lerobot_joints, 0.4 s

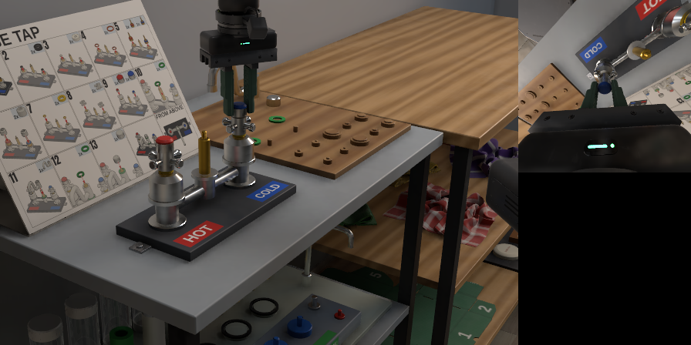R joints -79 44 72 0 64 -113, 230 542 149, 0 -1 -100, -22 98 -1, 24. Torso joints 476. Base. Camera -925 768 546, 89 -20 -40, -21 -98 1
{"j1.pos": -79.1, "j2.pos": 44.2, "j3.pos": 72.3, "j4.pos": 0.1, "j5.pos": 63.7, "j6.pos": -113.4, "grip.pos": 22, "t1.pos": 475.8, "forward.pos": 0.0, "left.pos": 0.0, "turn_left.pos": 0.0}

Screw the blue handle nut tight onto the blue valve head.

{"j1.pos": -79.2, "j2.pos": 44.2, "j3.pos": 72.5, "j4.pos": 0.2, "j5.pos": 63.3, "j6.pos": -82.2, "grip.pos": 0, "t1.pos": 475.8, "forward.pos": 0.0, "left.pos": 0.0, "turn_left.pos": 0.0}
